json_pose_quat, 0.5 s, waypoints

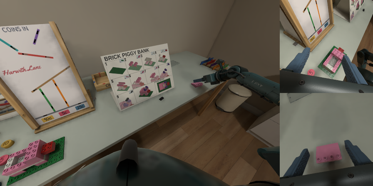R 624 -488 53, 71 19 -68, 26 -96 1, 81. L 228 471 223, 59 -49 -64, -64 -76 -1, 73. Base. Head -5 43. Camera 111 -7 439, 73 -6 -68, -9 -100 0
{"right": {"position": [0.624, -0.488, 0.053], "rotation": [0.050, -0.909, -0.123, -0.395], "gripper": 0.081}, "left": {"position": [0.228, 0.471, 0.223], "rotation": [0.142, 0.850, -0.312, 0.400], "gripper": 0.073}, "base": [0.000, 0.000, 0.000], "head": [-0.089, 0.752]}

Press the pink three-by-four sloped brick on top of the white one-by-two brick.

{"right": {"position": [0.636, -0.483, 0.020], "rotation": [0.052, -0.909, -0.122, -0.396], "gripper": 0.077}, "left": {"position": [0.229, 0.471, 0.223]}}
